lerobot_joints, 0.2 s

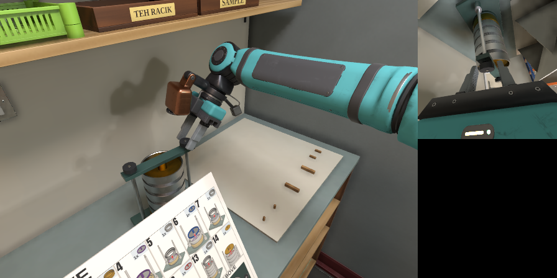R joints -5 7 87 38 83 -88, 732 192 1052, 2 62 -79, -100 2 0, 43. Base. Camera 252 413 1407, 71 -43 -56, -54 -84 -3
{"j1.pos": -4.7, "j2.pos": 6.9, "j3.pos": 87.1, "j4.pos": 38.3, "j5.pos": 82.9, "j6.pos": -88.1, "grip.pos": 39, "forward.pos": 0.0, "left.pos": 0.0, "turn_left.pos": 0.0}

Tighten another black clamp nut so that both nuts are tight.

{"j1.pos": -4.6, "j2.pos": 6.9, "j3.pos": 87.2, "j4.pos": 38.5, "j5.pos": 82.8, "j6.pos": -88.1, "grip.pos": 15, "forward.pos": 0.0, "left.pos": 0.0, "turn_left.pos": 0.0}
